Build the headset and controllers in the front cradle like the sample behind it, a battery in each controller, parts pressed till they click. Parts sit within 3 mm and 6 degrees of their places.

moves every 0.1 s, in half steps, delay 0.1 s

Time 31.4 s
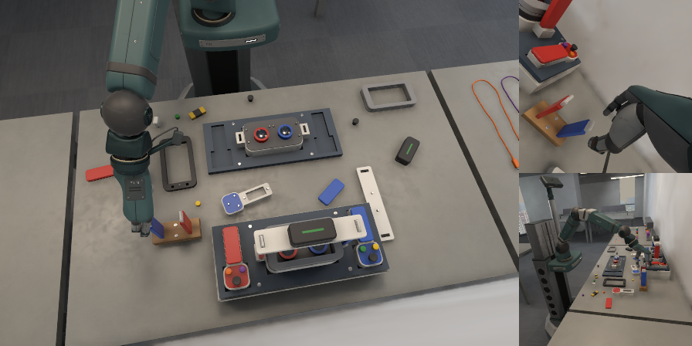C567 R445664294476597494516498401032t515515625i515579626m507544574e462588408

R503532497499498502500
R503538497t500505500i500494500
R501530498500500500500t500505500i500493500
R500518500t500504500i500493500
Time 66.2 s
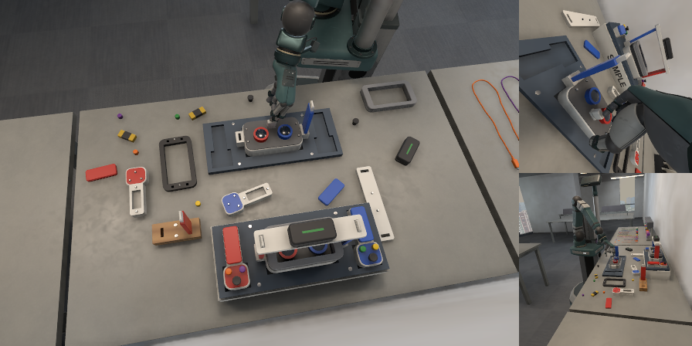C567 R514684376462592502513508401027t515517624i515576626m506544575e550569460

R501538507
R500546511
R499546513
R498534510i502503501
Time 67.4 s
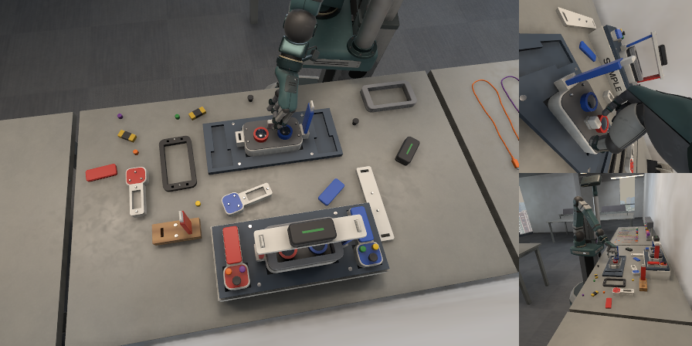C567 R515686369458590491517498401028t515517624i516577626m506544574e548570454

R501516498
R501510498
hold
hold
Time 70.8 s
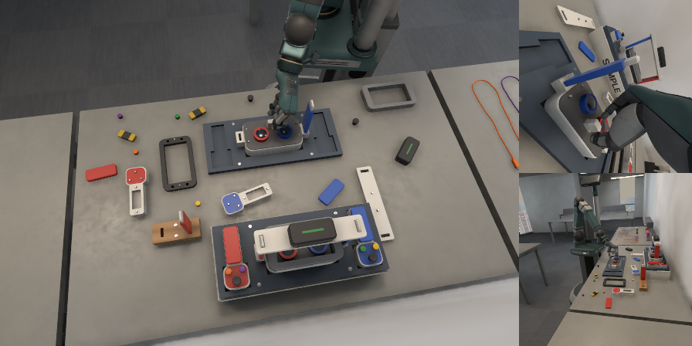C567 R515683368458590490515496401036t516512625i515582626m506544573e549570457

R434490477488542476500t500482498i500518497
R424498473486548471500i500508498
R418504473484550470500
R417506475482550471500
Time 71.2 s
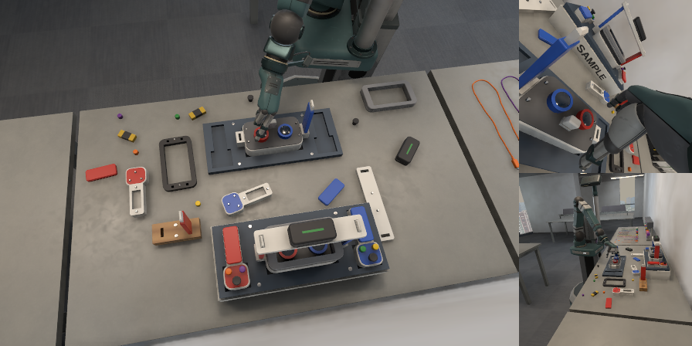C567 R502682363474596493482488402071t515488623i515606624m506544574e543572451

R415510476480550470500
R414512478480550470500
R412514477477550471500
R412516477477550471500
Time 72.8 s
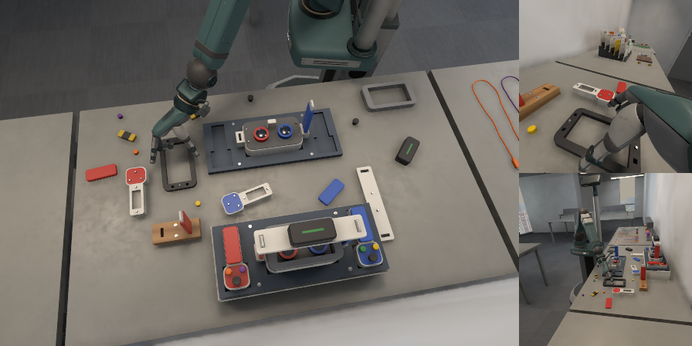C567 R448697345510583445402499481072t515488623i515606624m506544574e513594428

R500516500
R500530500502498501500
R500534500
R501528503
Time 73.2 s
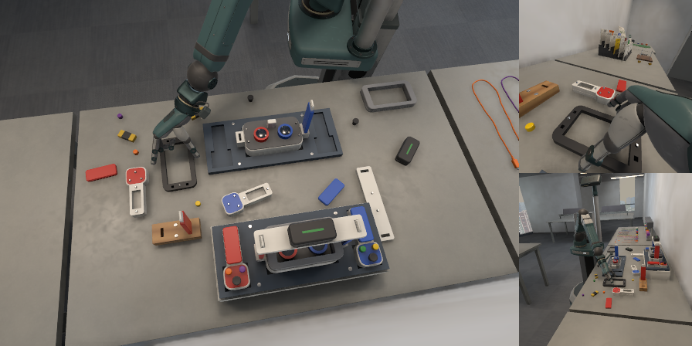C567 R448701345510584446402499480072t515488623i515606624m506544574e512596427

R501516503
hold
hold
R500498500
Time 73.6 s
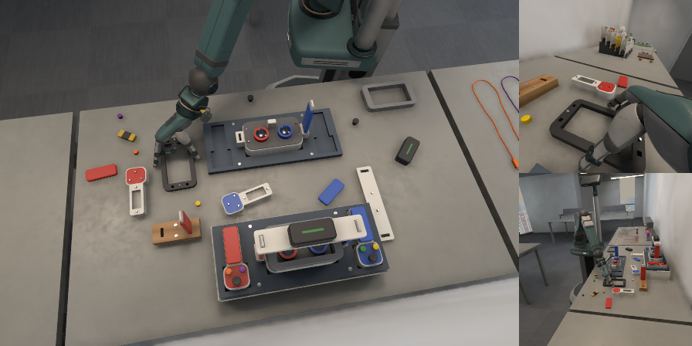C567 R448704345510584446402499480072t515488623i515606624m506544574e511597426

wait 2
R500500500t500509501i500495501
R500502500
Rt500508501i500495501
Rt500506500i500492500
Rt500503500i500495501
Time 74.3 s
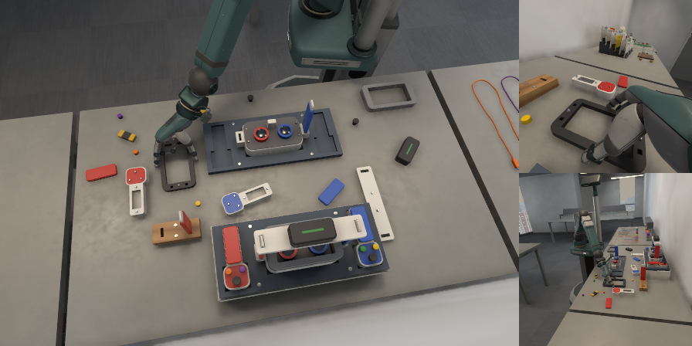C567 R448704345510584446402499480060t516496624i515600625m506544574e511597426

Rt500507501i500492502m500500499
Rt500512502i500489503m500500497
Rt500513502i500487502
Ri500487502m500500497
Rt500513501m500500497
Rt500511501i500489501m500500497
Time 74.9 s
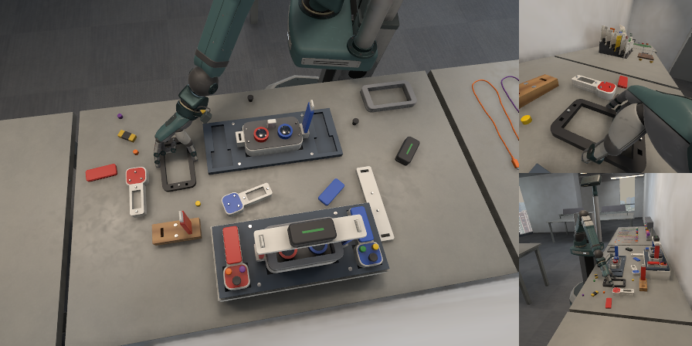C567 R448704345510584446402499480059t515496624i515598625m506544570e511597426

R500500500506496500500t500509501i500492501m500500497
R499498497514490503500t500507501i500493501m500500497
R500498496519484506500t500506501i500494501m500500497
R500498496523480507500i500495501m500500499
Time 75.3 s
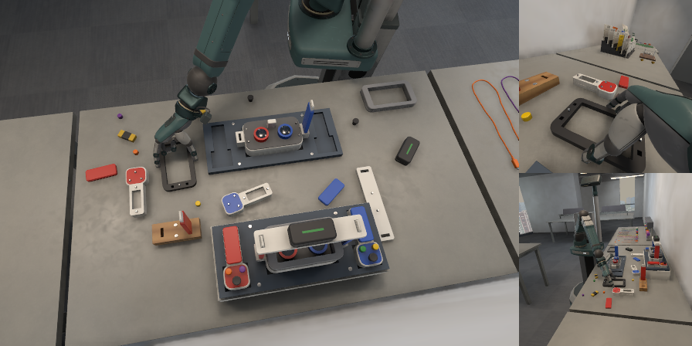C567 R448704345512588454404499473060t516496624i515599625m506544566e511598426

R500498496525476508500t499505501m500500501
R500498496525474508500i500496501m500500502
R500498496522474509500m500500503
R502498496521474511500t499504500
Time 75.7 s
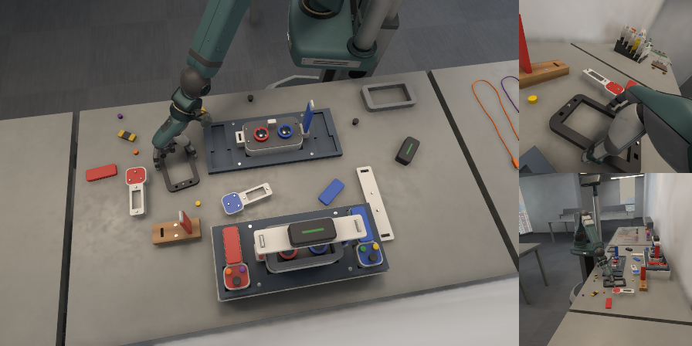C567 R448704345513595470409499458060t516496624i515599625m506544567e511598425

R502498496519472512500m500500502
R502498496517474511500m500500502
R502498496515478511500t500504501
R501500498511482509500i501496501
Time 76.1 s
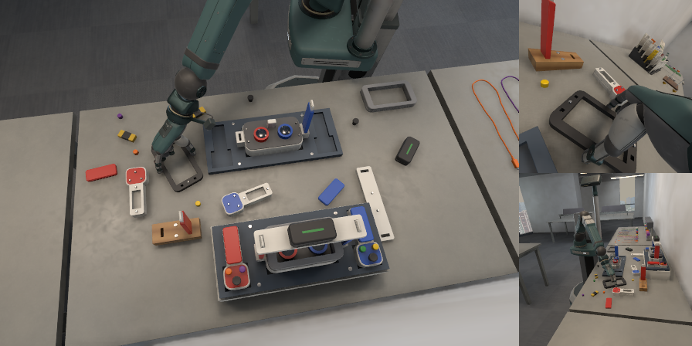C567 R448704344509599486419499442061t515496624i515599625m506544570e511599424

R501500498507488505500
hold
hold
hold
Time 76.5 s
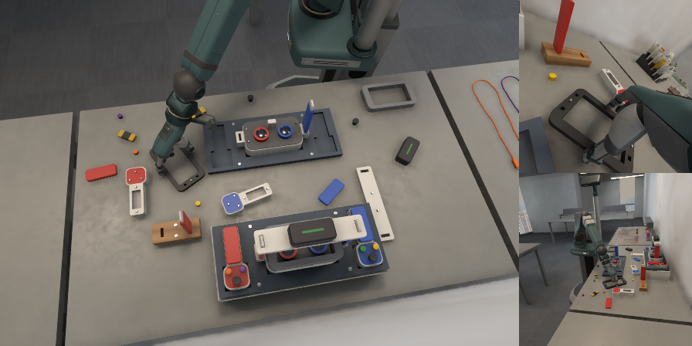C567 R448704344507599490423499436061t515496624i516599625m506544570e511599424

R499484502t500509501i500492501
R502468501t500514501i500487502m500500499
R513452501t500520501i500482502m500500497
R530444499500496500500i500482502
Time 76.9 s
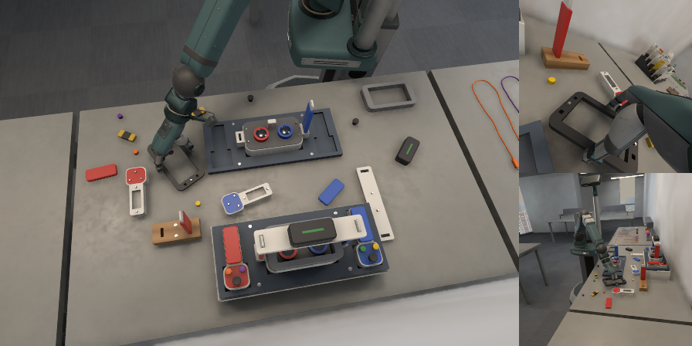C567 R449698344507599490423499436059t515497624i515599625m506544569e513596425

R563446500500492500500i500481502m500500497
R595454500498488499500t501518501m500500497
R612460500499486497500m500500497
R617464498499486497500
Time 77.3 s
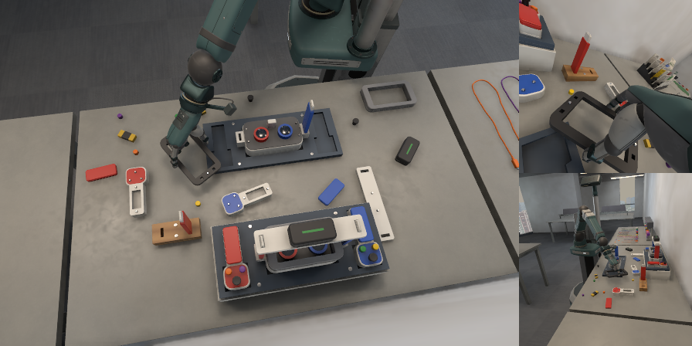C567 R466688345508599490428499430059t515498624i515599625m506544565e523586431

R620468497499484497500m500501498
R620470497501482498500
R620474497501482498500
R621478495499482497500
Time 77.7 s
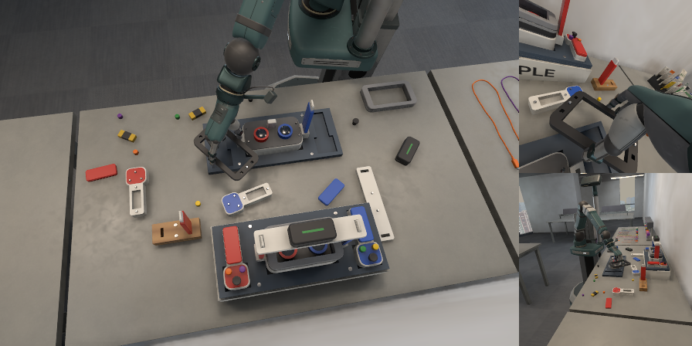C567 R491682345510599491437499422059t515498624i515599625m506545563e535579437

R614484497499482497500
R600490498501484498500
R579498498501488498500
R558506496501492498500
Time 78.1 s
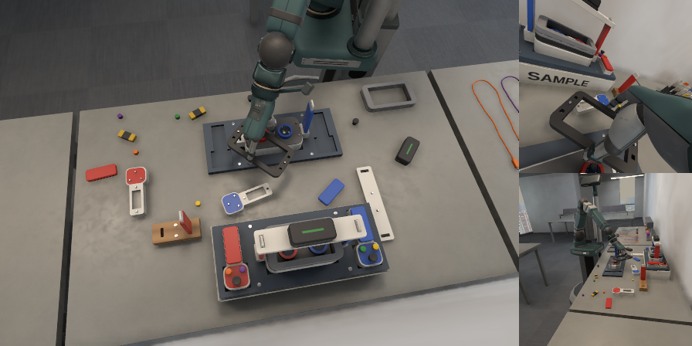C567 R511680344512599491447499415059t515498624i515599625m506545563e542575441

R534506497501496498500
hold
hold
hold
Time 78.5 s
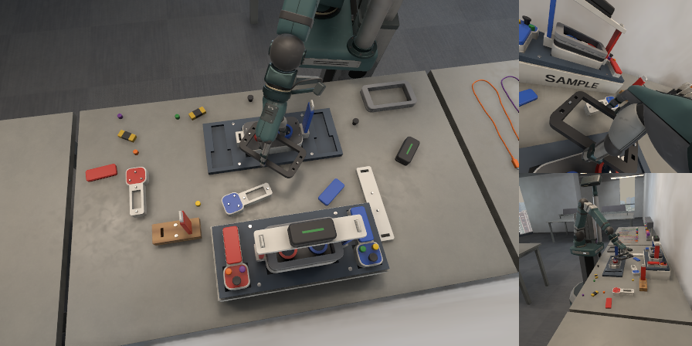C567 R515681344513599492448500414059t515498624i515599625m506545563e543575441

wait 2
B505500503
B515500509
B527500516
B537501523
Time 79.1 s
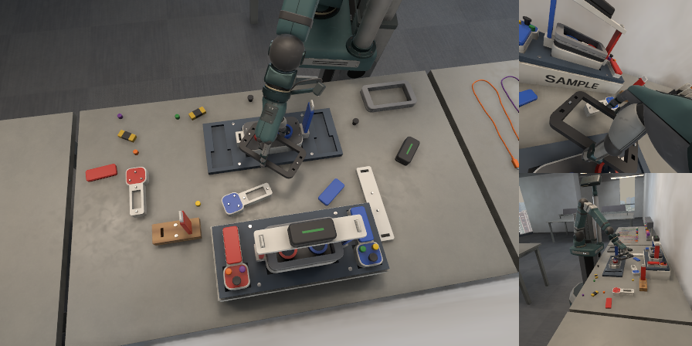C567 R513681343513599492450500414059t515498624i515599625m506545563e538575440

R500500500 B546501529
B554502533
R500500500 B561502536
B566502538
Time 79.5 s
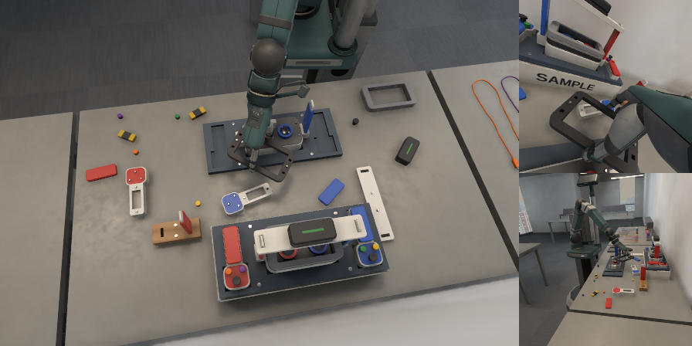C567 R504681339514599493458500409059t515498624i515599625m506545563e519575437

B568502539
B569503541
B568503541
B565502538
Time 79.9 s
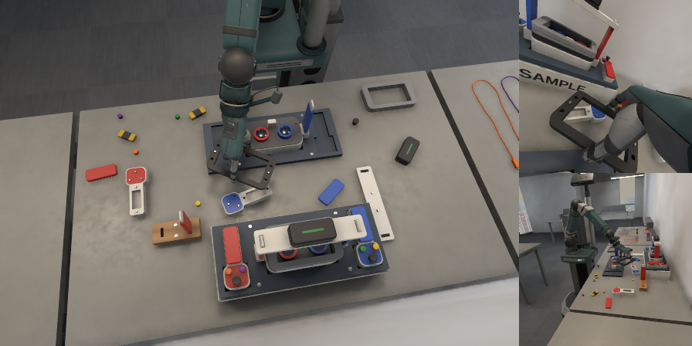C567 R492681332515599495469500405059t515498624i515599625m506545563e495575431

B561502535
B555502533
B547502529
B537501521
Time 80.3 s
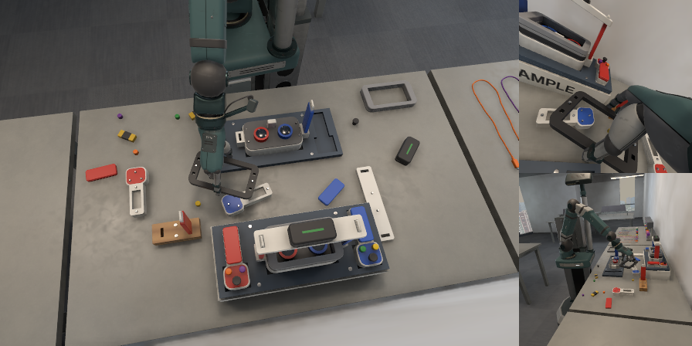C567 R482681324515599497479500402059t515498624i515599625m506545563e476575424

R502498501 B527501515
R499498502 B516501509
hold
hold
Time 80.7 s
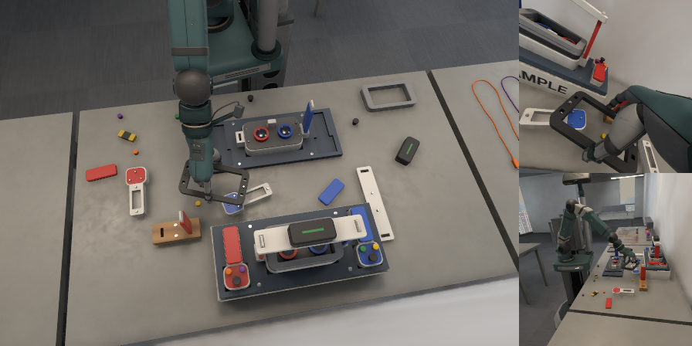C567 R478681321515599497483500402059t515498624i515599625m506545563e469575422

R500500500
hold
hold
Rt499518501i501480502m500500499
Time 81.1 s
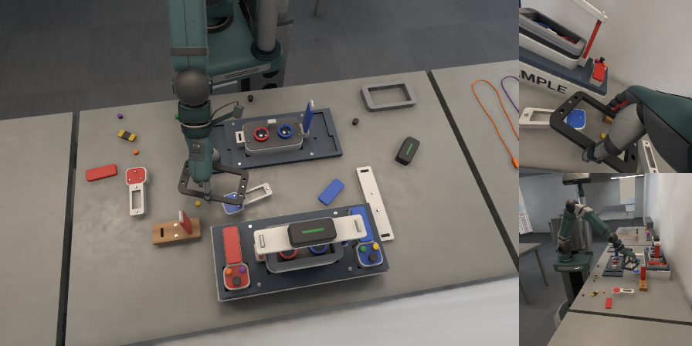C567 R478681321515599497483500402059t515498624i515599625m506545563e470575421

hold
hold
R506488507 B500500500
R513476516500498500500
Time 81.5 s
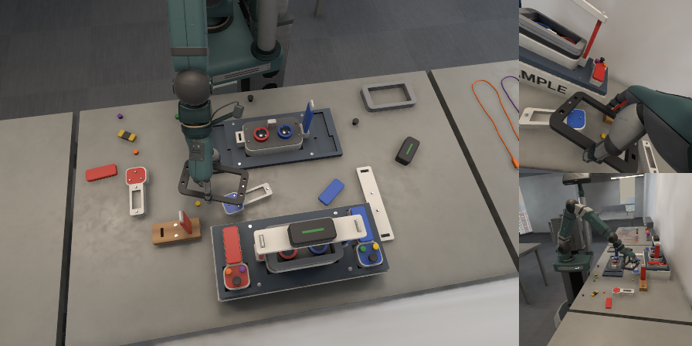C567 R478680322515599497483500402059t514498624i515599625m506545563e470575422

R528466533500494500500
R541460547500492500500
R556454564501488498500
R567450575501486498500t502518501
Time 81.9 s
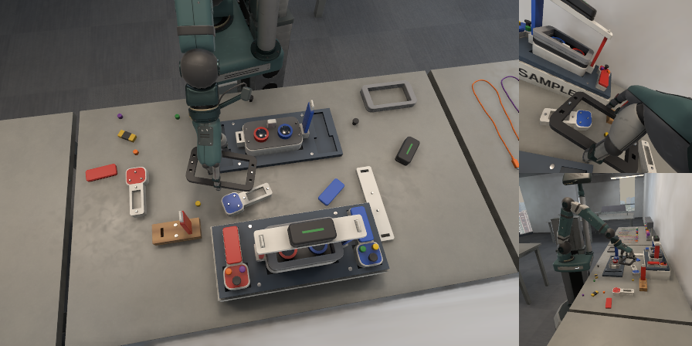C567 R486672331516599498489500401059t514498624i515599625m506545563e471571434

R574450582501482498500
R577450586501480498500
R579452586501478498500
R581458587503478497500
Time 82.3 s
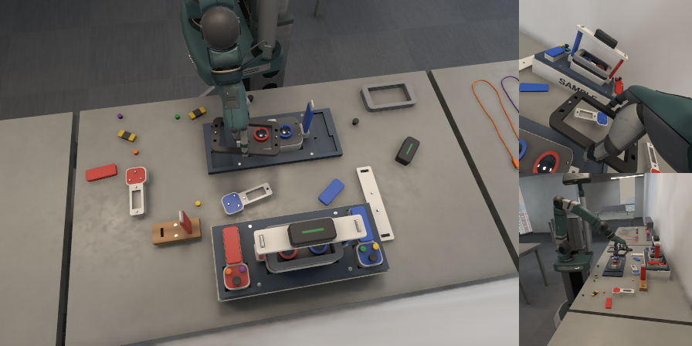C567 R501661348517599499502499400059t515497624i515599625m506545563e470568452

R581472587503478497500
R575496580503478497500
R551546551501484498500
R524594521
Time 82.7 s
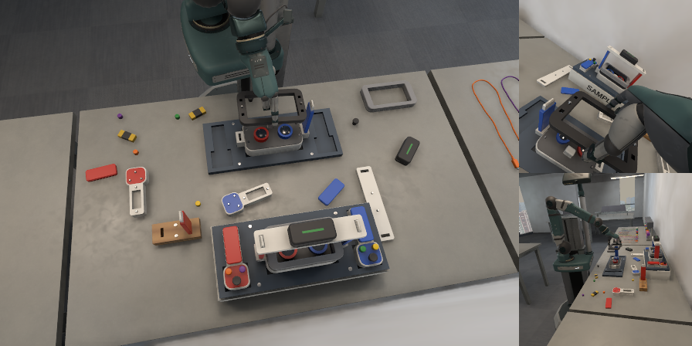C567 R514661363518598503516500401059t515497624i515599625m506545563e467568461

R509610504
R506598502
R503576503
R501556503
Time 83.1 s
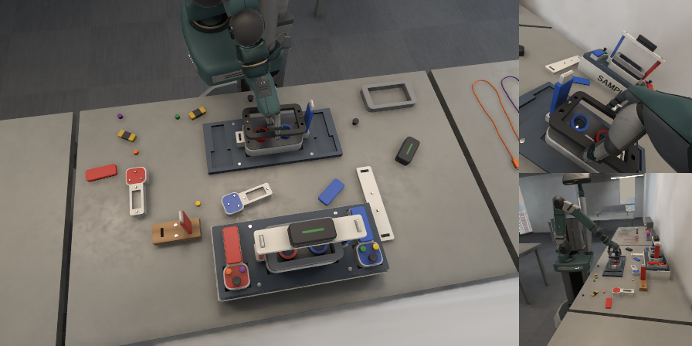C567 R515683364518598503517500401059t515497624i515599625m506545563e473568447

R499530502
hold
hold
hold
hold
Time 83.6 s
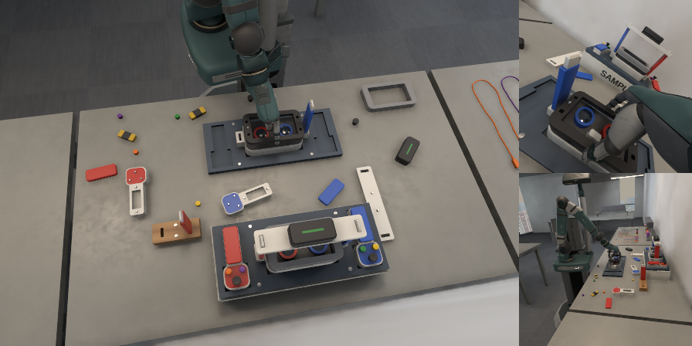C567 R515686364518598503517500401059t515497624i515599625m506545563e474569444

R501506498
R501512498
R501512498
R500508500
R500506500
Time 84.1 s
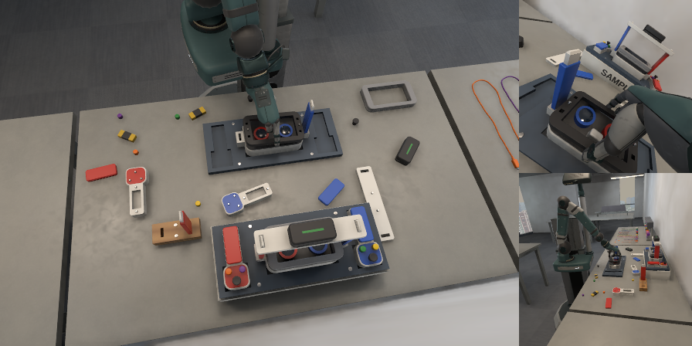C567 R515688364518598503517500401059t515497624i515599625m506545563e475569442

R500508500
R498510499
R497510501500502500500
R499510502
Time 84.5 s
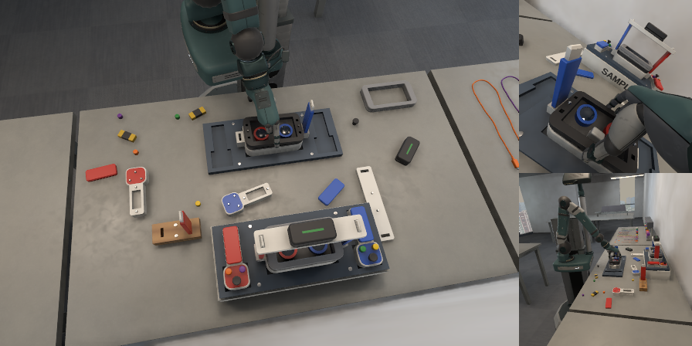C567 R515690364518598503517500401059t515497624i515599625m506545563e476570440

R500510500
hold
hold
R499500502500500500500
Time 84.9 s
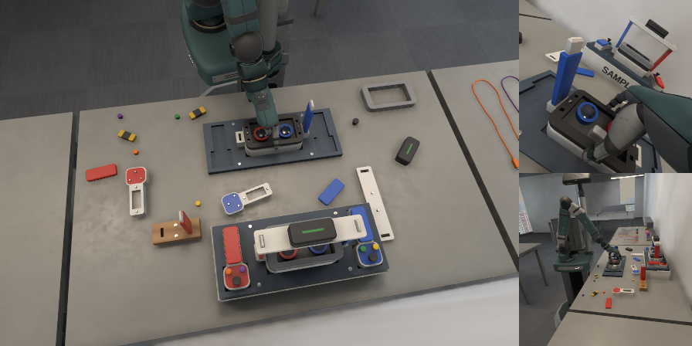C567 R515691364518598503516500401059t515497624i515598625m506545563e476570439

hold
Rt500523501i501477502
R500502500t501536498i502464500m500500501
R500506500t501541497i502459499
R500518500t502542497i502458498
R500530500
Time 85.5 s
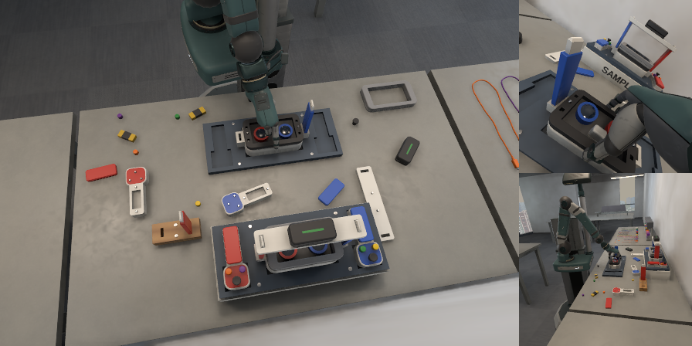C567 R515691364518598503516500401058t515498624i515598625m506545563e477570438

R499534502m500500499
R499534502
R499524502
R499512502
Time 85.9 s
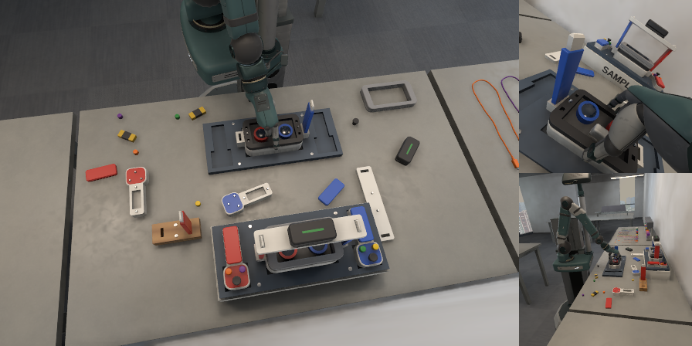C567 R515693364519598502516499401059t515497624i515597625m506545563e477570437

R497506501
R497502501
R499502502
hold
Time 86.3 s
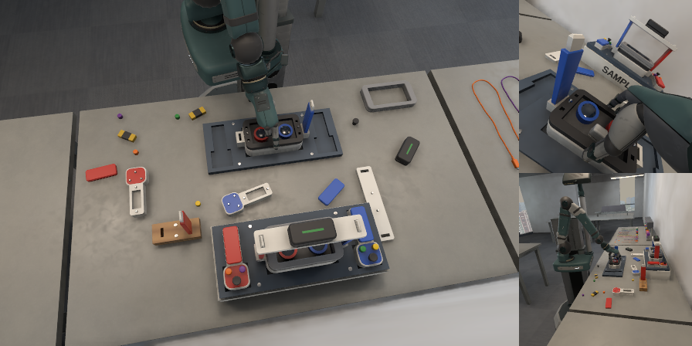C567 R515692364518598502517499401058t516498624i515598625m506545562e477570438

hold
R499502502t501534499i502466500
R499500502t500526500i501475501
Rt500519501i500481502
Rt500516501i500484502
R500496500t500513501i500487502
R500492500t500510501i500488502
R502492501t500509501i500489502
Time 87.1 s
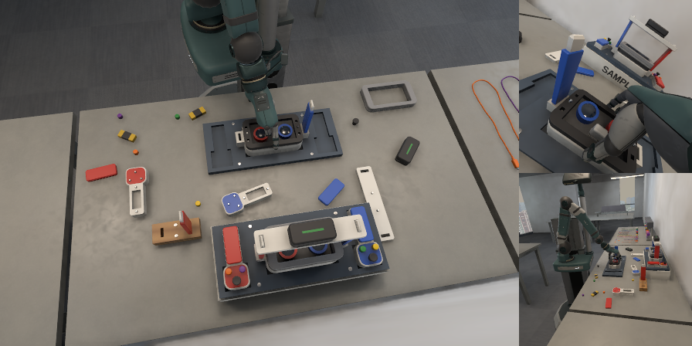C567 R515692364518598503516500401060t515497624i515599625m506545562e476570438

Rt500508501i500490502m500500501
Rt500507501i500491502m500500502
hold
R499498502t500505501i500494501
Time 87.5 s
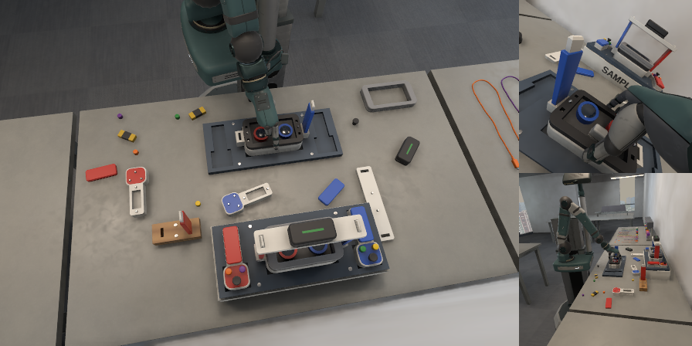C567 R515691364518598503516500401060t515497624i515600625m506545564e476570439

R499502502t500502500i500498500m500500499
R499506502t500499500i500501500
R500504500t500497500i500503500
R500498500t500495500i500504499
R500476500t500492499i500505499m500499505
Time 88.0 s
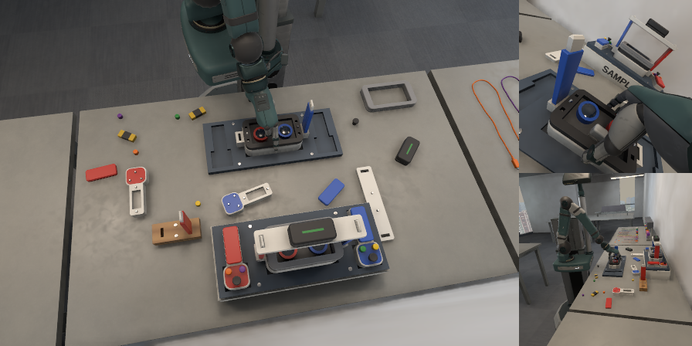C567 R515692364518598503516500401066t515493624i515604624m506545563e476570438

R496454498500502500500t500495499i500502499m500498507
R471448486499512497500m500498508
R444454468498524495500m500500506
R416464451497534492500i500503499m500501504
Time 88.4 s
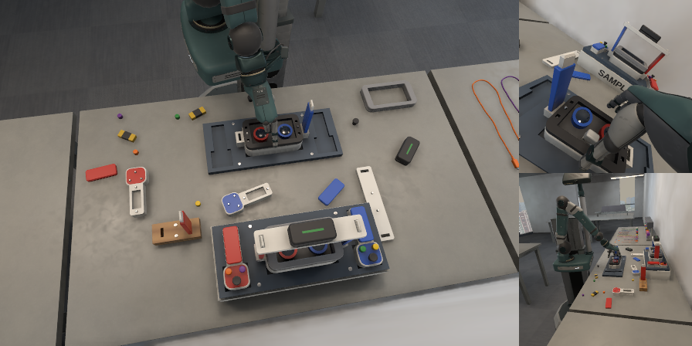C567 R511683362520598501511499401069t515488623i515602625m506543571e472569446

R399472441497542490500
R388482435496544490500
R385488433495544491500m500500501
R380490434495542491500
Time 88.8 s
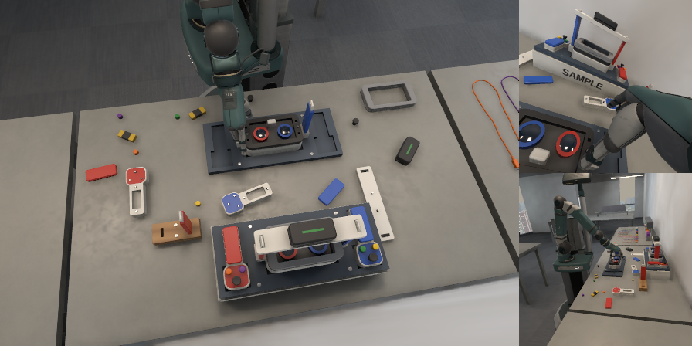C567 R492678349526596492481497402071t515488623i515604624m506544574e470569445

R379492436493542491500
R379496436493540491500
R381498436492538493500
R379502436492536493500
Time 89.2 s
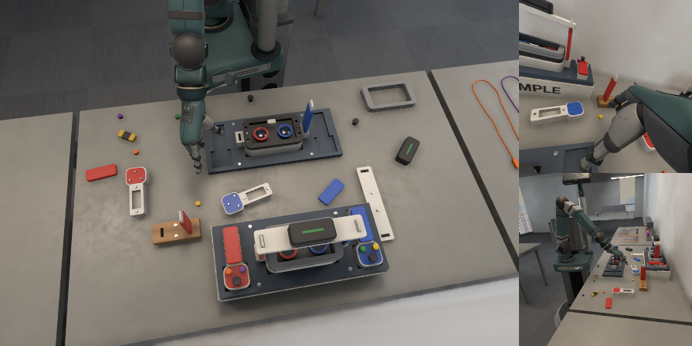C567 R469676335530593481454496412071t515488623i515604624m506544574e467570436

R382504439490534492500
R392508443490530494500
R404510450491526494500
R423514462493520495500
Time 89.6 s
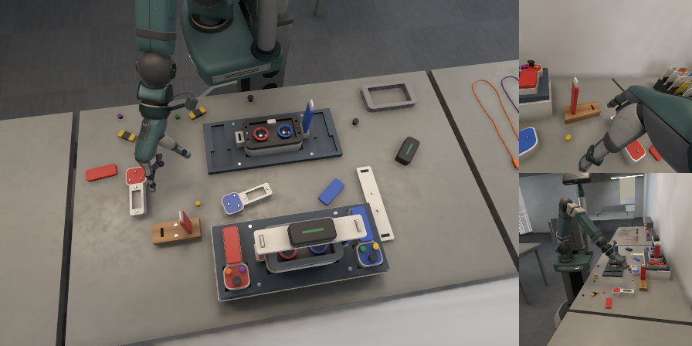C567 R445677321529590467433495426071t515488623i515604624m506544574e461574425

R444516473494514498500
R467510486
R484504496
hold
